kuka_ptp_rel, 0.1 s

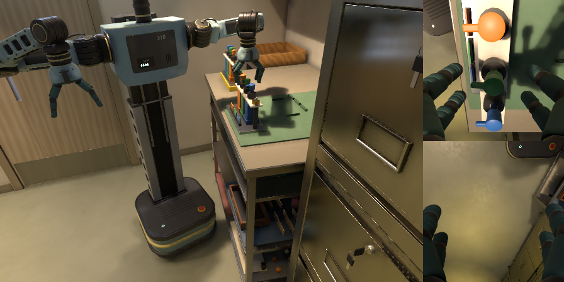R joints 94 94 -69 136 -72 107 134, 301 -329 1093, 0 0 -100, 0 100 0, 112, tips 19 -66 131, 19 66 131, -19 66 131, -19 -66 131. L joints 64 93 -51 138 -79 97 115, 316 316 1046, 1 0 -100, 35 94 0, 68, tips 18 42 131, 19 -42 131, -19 -42 131, -19 42 131. Torso joints 719. Base. Camera 1177 -307 1402, -76 39 -52, 48 87 -6

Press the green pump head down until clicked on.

R: PTP_REL {A1 0.01, A2 0.07, A3 0.01, A4 0.04, A5 0.01, A6 -0.01, A7 -0.03}
L: PTP_REL {A1 1.77, A2 -1.86, A3 2.15, A4 -1.43, A5 2.08, A6 3.58, A7 1.01}
L: GRIP(68.4)
